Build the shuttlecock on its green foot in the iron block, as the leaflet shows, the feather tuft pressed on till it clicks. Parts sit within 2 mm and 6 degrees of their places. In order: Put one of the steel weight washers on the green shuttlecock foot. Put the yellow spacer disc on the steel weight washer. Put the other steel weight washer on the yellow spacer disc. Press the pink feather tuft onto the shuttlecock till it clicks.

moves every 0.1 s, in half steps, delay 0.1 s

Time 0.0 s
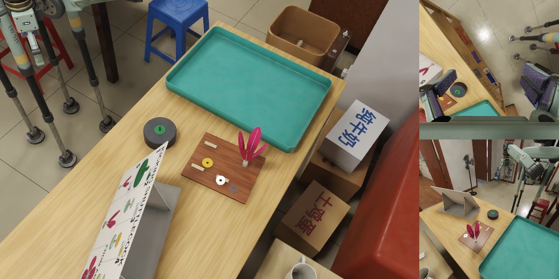C557 R392701449498600495455504589120e462675499

hold
B504499500
B515497500
B531494500
B545491500
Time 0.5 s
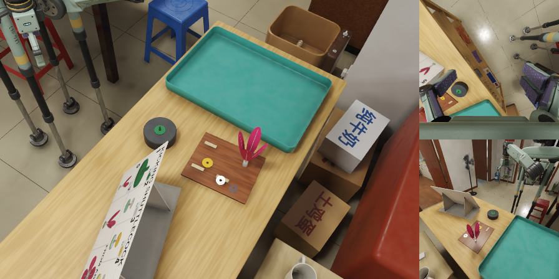C557 R394700447499600494455504589120e463675498

B555489499
B559488499
B557488499
B554489500
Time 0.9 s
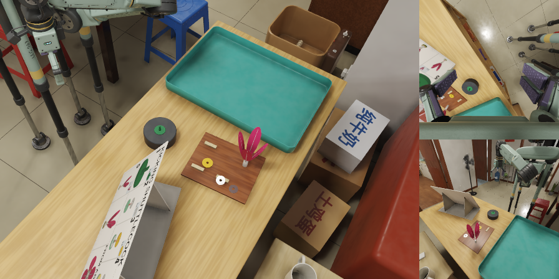C557 R411701431498600495455504589120e479675483

B544491500
B532494500
B516497500
hold
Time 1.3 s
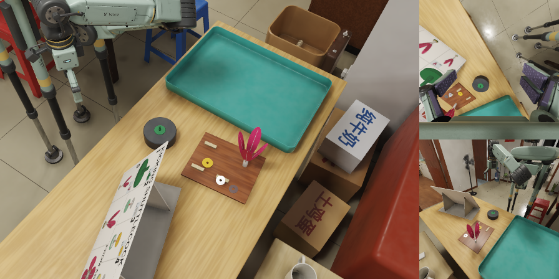C557 R424701418498600495455503589120e493675469

hold
hold
hold
hold
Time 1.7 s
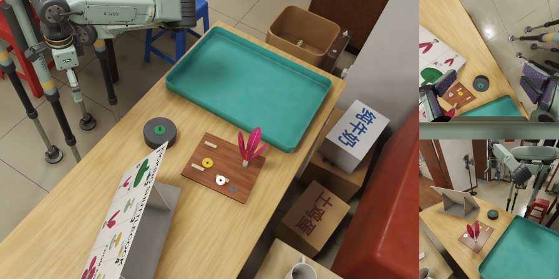C557 R423701419498600495455504589120e493675469

hold
R517492496500498500488
R537484492498496498476
R562474487492494495500
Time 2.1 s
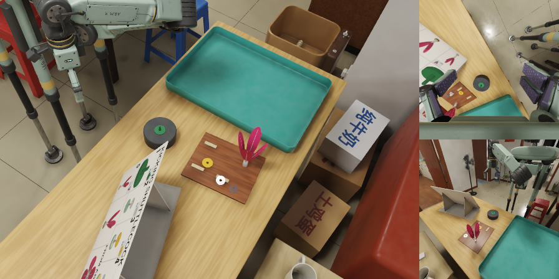C557 R426700418498600495454504589118e494675469

R578468483487492492468e511496548
R595464479481490488500e508484569
R605464476477488485472e504476585
R612468474476484485500e507492577
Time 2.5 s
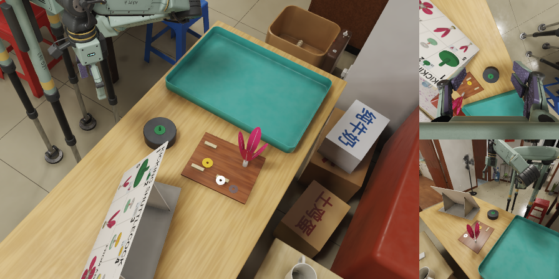C557 R443693414505599484450516585086e496675479

R618474475476482485478
R618484473475484487500
R620492471477482487483
R624504472481480490500
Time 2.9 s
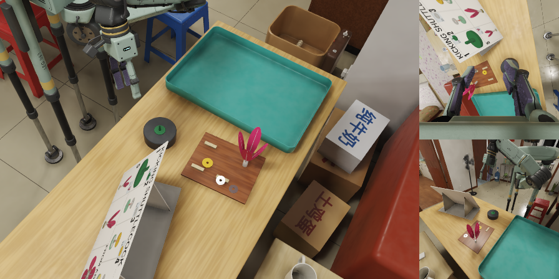C557 R467688409516594469442534574059e498676492

R624518472487478492480
R622536473494478497500
R618550475500478500483
R605564478508478503500
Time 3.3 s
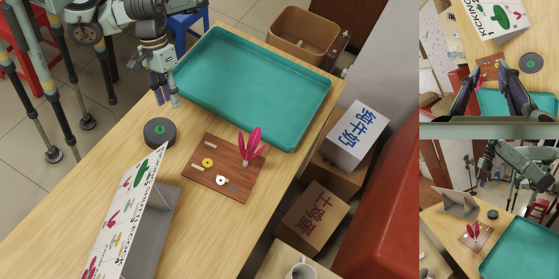C557 R493693403524591466433541562035e501682498

R595576481515478506479e499498488
R582584483523478509500
R574582486527480509489
R566584487531480510500
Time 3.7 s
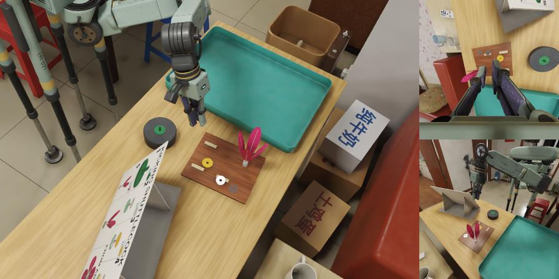C557 R512709399523596482422529555011e502684495

R560582487533480508500
R553580490533482508500
R549582489535484508500e487504418
R547584491535484508500e484510412
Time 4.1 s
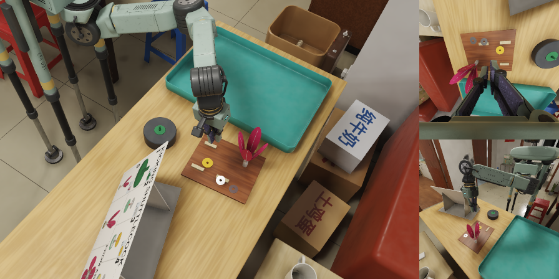C557 R525725397517598508414511549004e501687481

R543584491535484508500e477514401
R539590492535484508500e471528396
R535592492534486506500e464534395
R525584495526490503500
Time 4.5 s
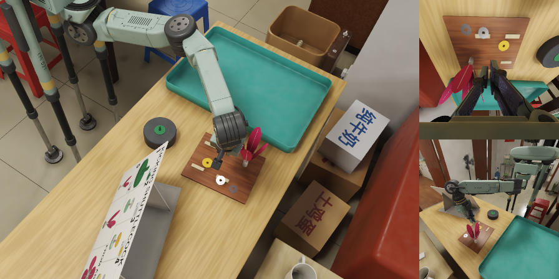C557 R534744396507594534408493539004e497690461

R515572496520494500500
R506556497512496499500
R502540496506498499500
R502520498
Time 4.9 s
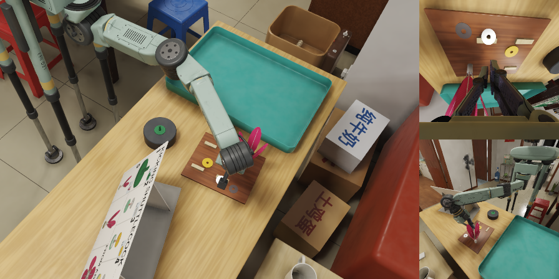C557 R537757395504588546406487533004e491700447

hold
hold
hold
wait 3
R498508500
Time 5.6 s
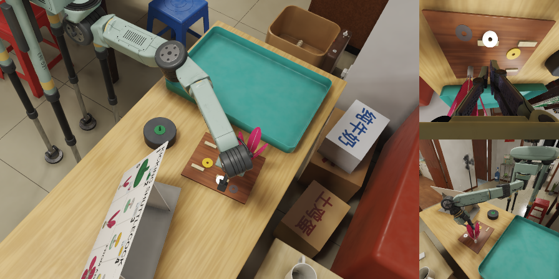C557 R537759395505588547406487533004e491701446

R498518500
R500526498
R500528498500500498500
R498526498
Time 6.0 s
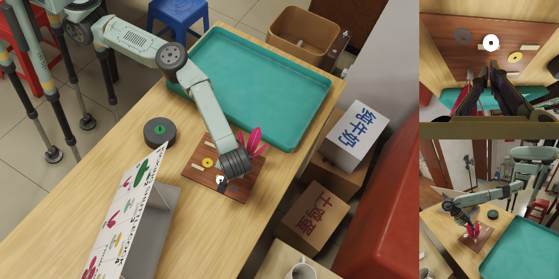C557 R537763395505588547406487533004e491703446

R500522500
R500516498
R498508496
R497502494
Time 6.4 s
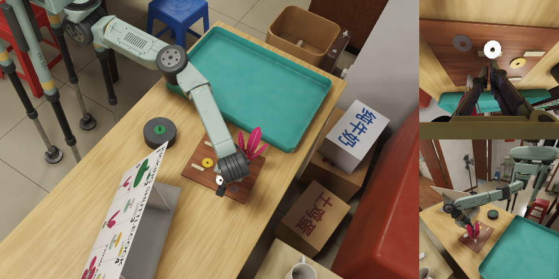C557 R537767395505588547406488533004e491705446

R497500492
R497500492
R497500492500498500500
R495500491
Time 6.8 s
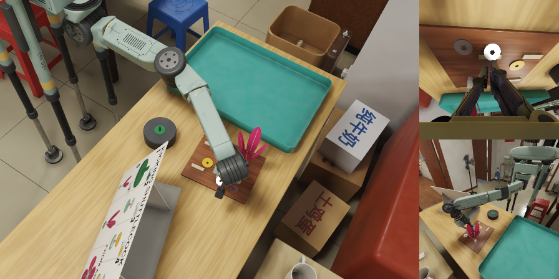C557 R536767393505588547406488533004e490706444

R497500494
R498500496
hold
hold
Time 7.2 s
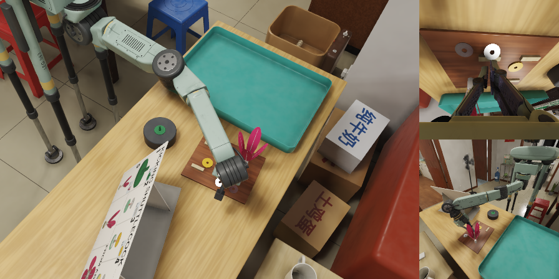C557 R535767392505588547406488532004e489706442

hold
R500490500
R500478498496500500500
R497476494484494498500
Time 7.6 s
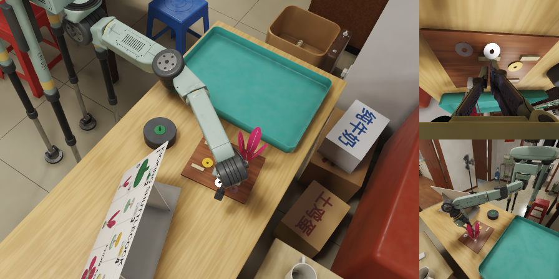C557 R535766392505588547406488532004e489706442

R493482489470490499536
R490492481458486499500
R487498474452482501500
R483500474455482503500
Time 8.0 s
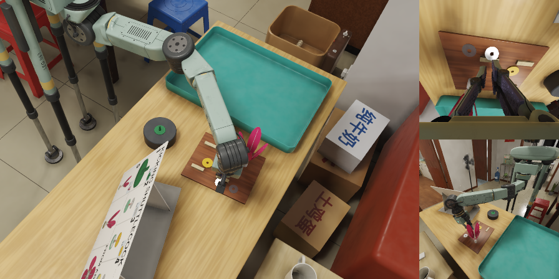C557 R534763389504597526404496527015e496701454

R485502476462486502500
R490510483473490503500
R493512487484492502500
R497510494492496503500
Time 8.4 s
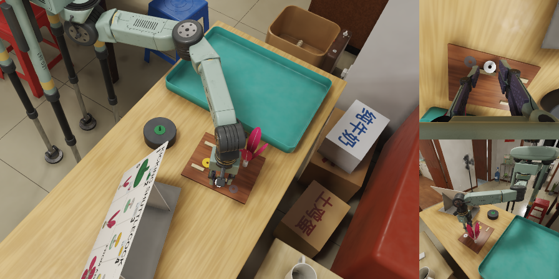C557 R531764384501600503402500518040e501700468

hold
hold
hold
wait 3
R498506498500504500500
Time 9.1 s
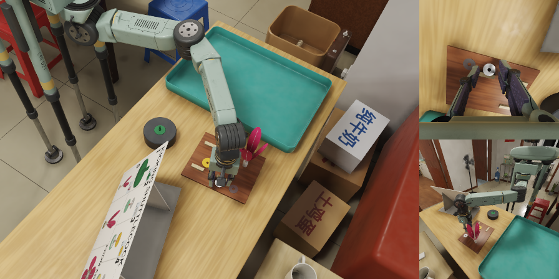C557 R531765384500600500401500517040e502701469

R498514498500506500500
R496520498500508500500
R498520500500506498500
R500518500500504498500
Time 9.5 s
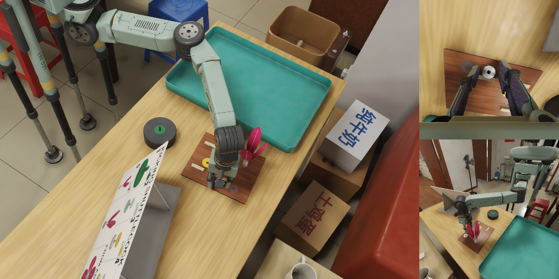C557 R530768383500600500402500521040e502702469

R500516500500502500500
R500512500
R500508500
hold
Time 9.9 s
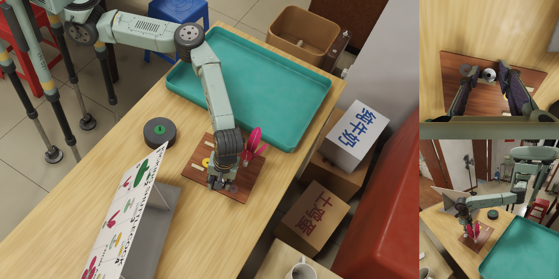C557 R530771383500600500403500523040e502704469

hold
R500500500500500500486
hold
hold
hold
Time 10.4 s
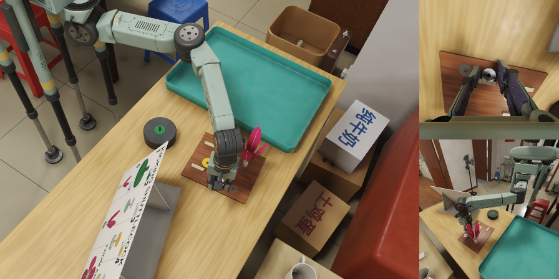C557 R530771383500600500403500523032e502704469

hold
hold
R500500500500500500497
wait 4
R500488500
R500474500498500500500
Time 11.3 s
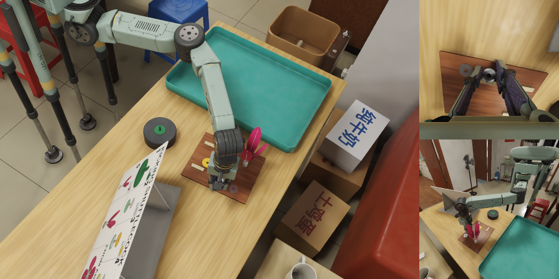C557 R530771383500600500403500523028e502704469

R498458502494496495500
R496450504489492489500
R484454516484488484500
R469466529480486480500
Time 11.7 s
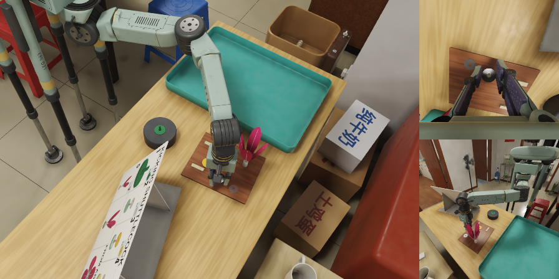C557 R530762384506600495402507519028e503700473

R460476538476484479500
R458480537474484479500
R457484539474484483500
R455488539476484485500
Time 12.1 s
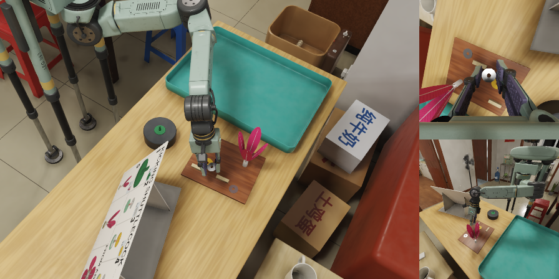C557 R521757392523595479403524505028e504692492

R451488541475482489500
R449488543475480493500
R446488548478480500500
R442488552479478506500
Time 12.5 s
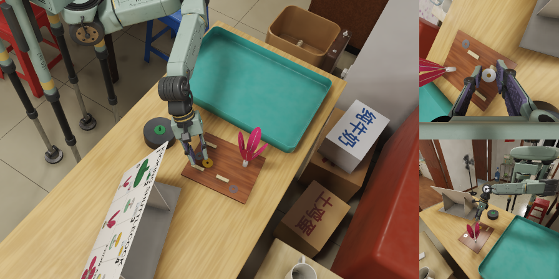C557 R511754400534588466406531486028e502687508

R440488554485478512500
R440490554492480521500
R442494552497482526500
R444494550503482528500
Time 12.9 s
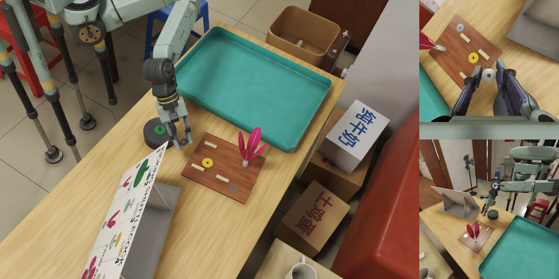C557 R498752412530588462407519470028e499687522

R444496550507484531500
R444496548507486531500
R449500545507488527500
R455504539506492521500
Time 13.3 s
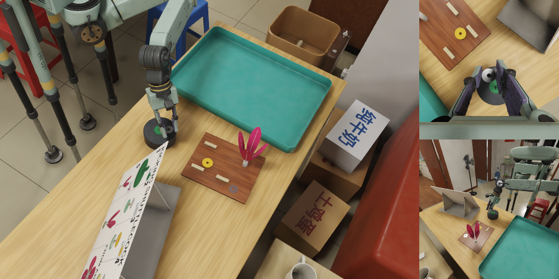C557 R487751422516593467409501459028e496688530

R467510528504494515500
R478514520503496508500
R489510509
R496504504
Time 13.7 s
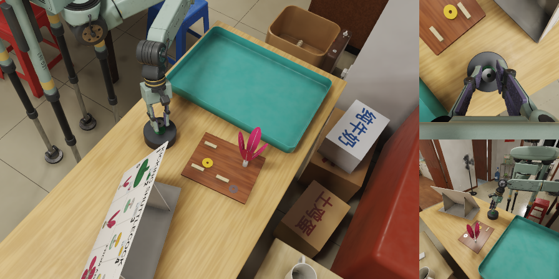C557 R480753428509595470411495455028e494689534

hold
hold
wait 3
R500502500
R502508498
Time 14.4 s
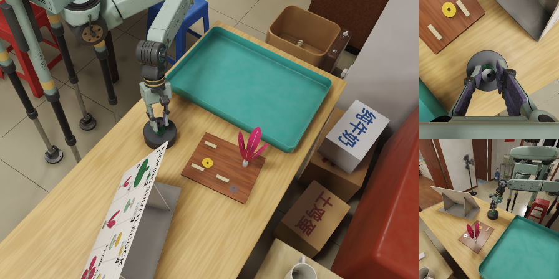C557 R480753428509595470411495456028e494689534

R502512498
R502512498
R502510498
R502510500
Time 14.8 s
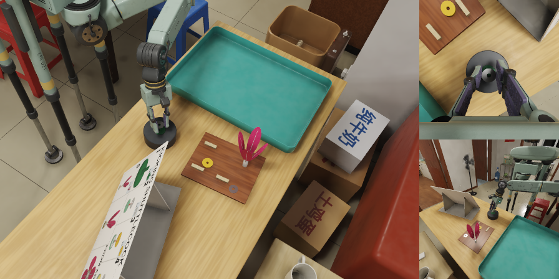C557 R481755428509595470411495456028e495690534

R500512500
R500512500
R500510500
R500510500
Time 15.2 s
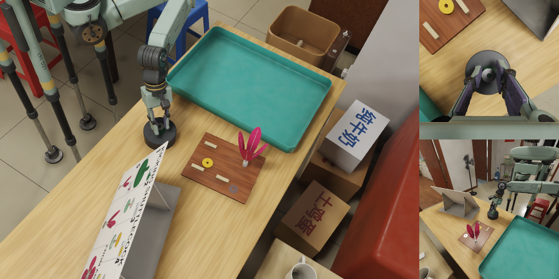C557 R481757428509595470411495456028e495691534

R500510500
R500510500
R500510500
R500508500
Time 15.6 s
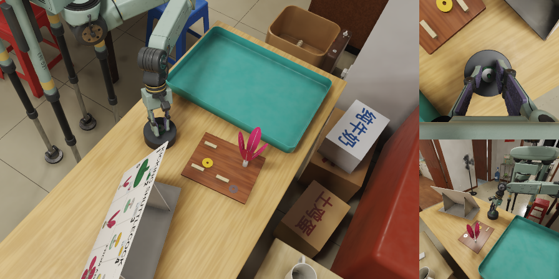C557 R481759428509595470411495456028e496692534

hold
R500502500
hold
hold
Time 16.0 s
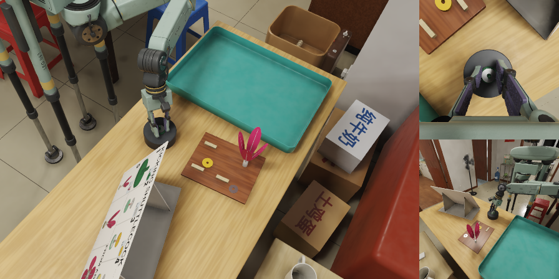C557 R481760428509595470411495456028e496693533

R500502500500500500511
hold
hold
R500500500
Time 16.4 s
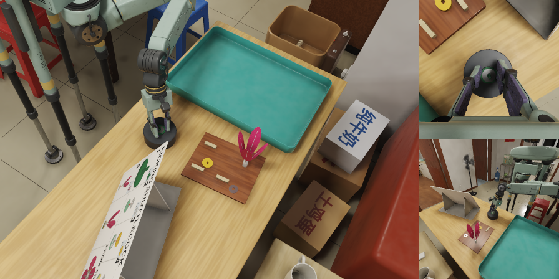C557 R481761428509595470411495456035e496693533

hold
hold
hold
R500482500
R502466498500500498500
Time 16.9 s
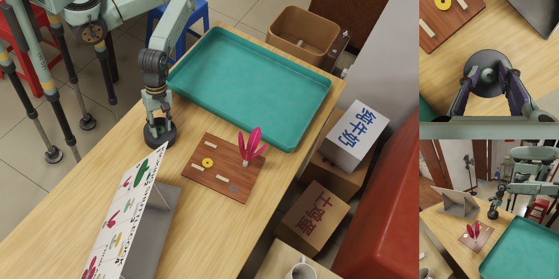C557 R481760428509595470411495456039e496693533

R513458493501506492500
R526462485500512486506
R543480475500520480500
R554498468501524474500
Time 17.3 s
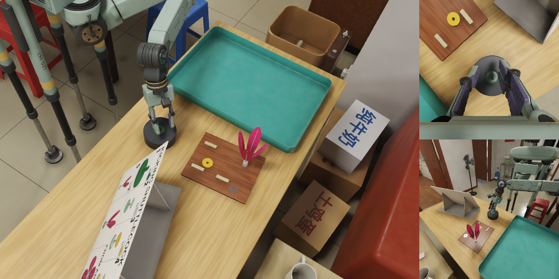C557 R484752426514594470408501461041e495689533

R558508464503528472500
R558508466507530473500
R558508468513532477500
R556510468516532484500
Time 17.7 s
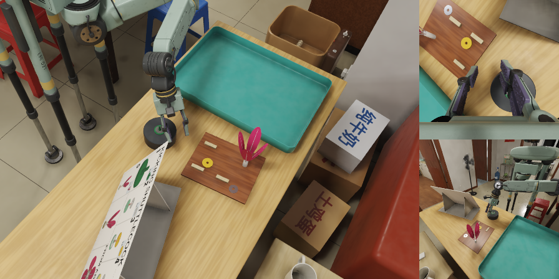C557 R497754418525592469404520481045e497687527

R552512468521532492500
R552512470524532499500
R550512471525532507500
R545514475525530513500
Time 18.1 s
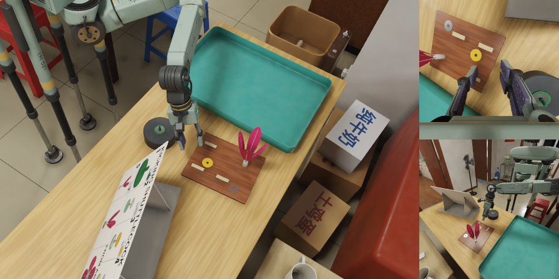C557 R508756412522595478403525507045e500687516

R543516475526528517500
R543520475526524519500
R539522474520522518500
R534524480517518514500
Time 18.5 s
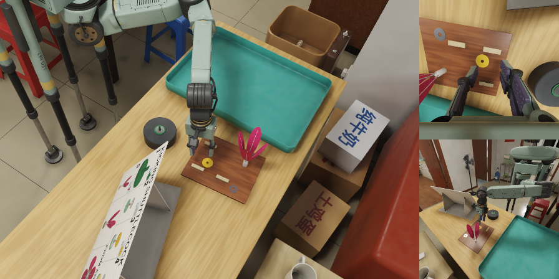C557 R517760407507600494405508529045e504691502

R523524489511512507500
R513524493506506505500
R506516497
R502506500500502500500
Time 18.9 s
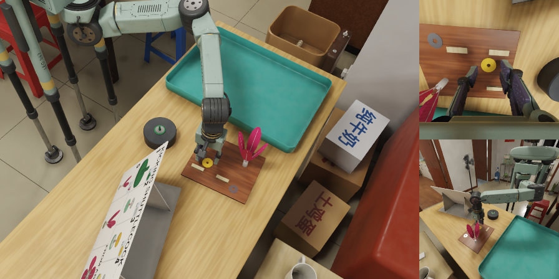C557 R521765404500600500407500537045e505696493

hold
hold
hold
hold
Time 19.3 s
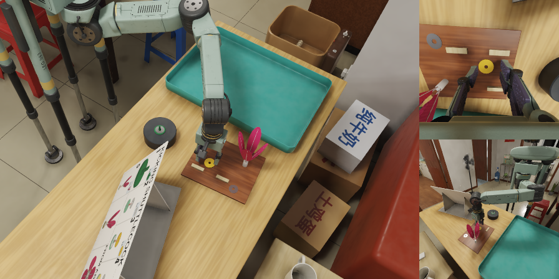C557 R521765404500600500407500538045e505696493

hold
hold
R510502499500494500500
R520504498500486500500
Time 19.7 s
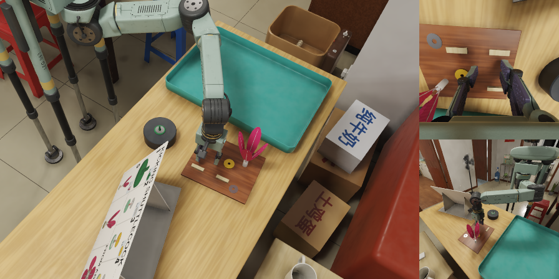C557 R521765404500600500407500537045e505696493

R524510499500482500500
R522516500500480500500
R512520499500484498500
R504522500500490498500
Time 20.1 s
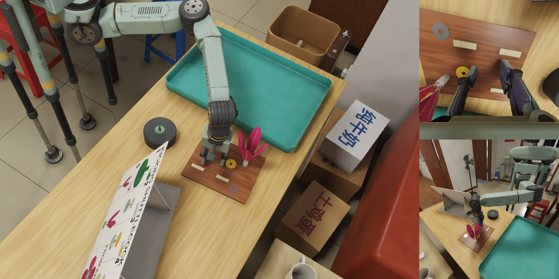C557 R526767404500600500403500525045e505697492

R500518500
R500512500
R500506500
hold
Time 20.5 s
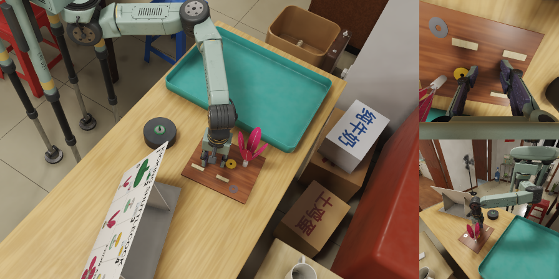C557 R526771404501600500402501522045e506699491

R500500500
R500500500500500500487
hold
hold
hold
